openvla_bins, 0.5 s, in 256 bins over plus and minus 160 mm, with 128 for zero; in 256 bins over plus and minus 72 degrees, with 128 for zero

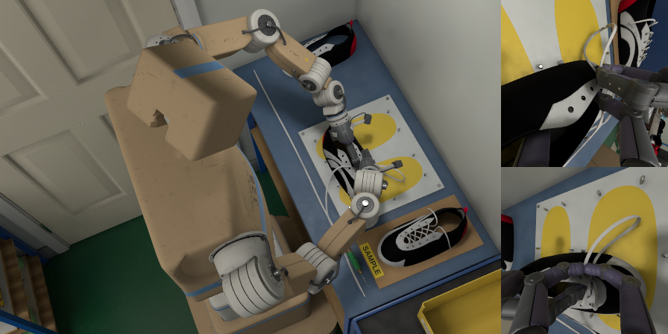R 346 -2 1731, 23 -19 95, 38 92 9, 0, tips 0 -7 130, 0 6 131. L 306 -1 1750, 40 85 35, 5 36 -93, 21, tips 0 19 146, 0 -18 146. Base. Camera 1660, -12 -41 -90

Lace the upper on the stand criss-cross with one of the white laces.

128 128 128 128 128 128 0 128 128 128 128 128 128 130 129 128 130 135 124 42 128 128 128 128 128 128 128 128 128
